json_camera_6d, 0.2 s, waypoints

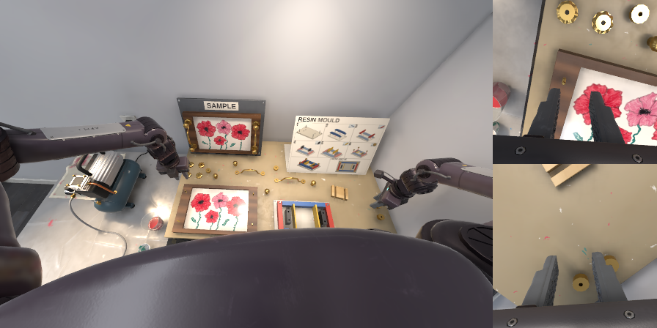R 562 165 714, 0 52 86, 66 -64 39, 35. L -283 56 721, 0 52 85, 99 -11 7, 30. Base. Camera 790, 0 -52 -86
{"right": {"position": [0.562, 0.165, 0.714], "rotation": [-0.751, -0.564, 0.342, 0.660, -0.644, 0.388], "gripper": 0.035}, "left": {"position": [-0.283, 0.056, 0.721], "rotation": [-0.128, -0.846, 0.517, 0.992, -0.108, 0.069], "gripper": 0.030}, "base": [0.000, 0.000, 0.000]}

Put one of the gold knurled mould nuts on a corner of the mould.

{"right": {"position": [0.607, 0.164, 0.725], "rotation": [-0.826, -0.482, 0.292, 0.563, -0.707, 0.428], "gripper": 0.035}, "left": {"position": [-0.283, 0.056, 0.721], "rotation": [-0.128, -0.846, 0.518, 0.992, -0.108, 0.069], "gripper": 0.030}, "base": [0.000, 0.000, 0.000]}
